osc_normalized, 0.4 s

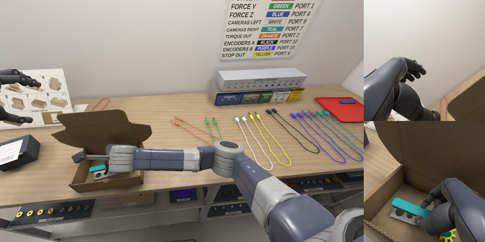R 423 258 950, -9 44 -89, 98 19 0, 7, tips 16 31 124, 15 62 125, 7 44 65, -10 42 58, -22 41 53. L 450 361 1246, 63 -11 -76, -75 13 -64, 80, tips 15 1 124, 21 -94 126, 4 -94 125, -13 -94 122, -27 -94 107. Base. Head -5 44. Camera 115 -5 1469, 71 -6 -70, -9 -100 0

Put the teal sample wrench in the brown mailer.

[0.020, 0.002, -0.228, 0.000, 0.000, 0.000, 1.00, 0.001, -0.017, 0.007, 0.001, 0.016, 0.011, 0.000, 0.000, -0.007, 0.000, 0.007, -0.010, 0.000, 0.000, 0.000, -0.002, -0.001, 0.001, 0.000, 0.000, 0.000, -0.66, 0.000, 0.000, 0.000, 0.000, 0.000, 0.000, 0.000, 0.000, 0.000, 0.000, 0.000, 0.000, 0.000, 0.000, 0.000, 0.000, 0.000, 0.000, 0.000, 0.000]
